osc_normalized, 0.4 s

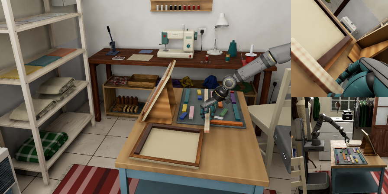R 495 -46 69, -8 0 -100, 100 -3 -8, 10, tips 13 24 104, 14 55 105, 6 37 53. Base. Camera 536 1145 702, 21 -89 -40, -98 -21 -3

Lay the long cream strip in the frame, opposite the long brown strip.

[0.179, 0.579, -0.013, 0.009, 0.041, -0.017, 1.00, 0.000, 0.000, 0.000, 0.000, 0.000, 0.000, 0.000, 0.000, 0.000, 0.000, 0.000, 0.000]
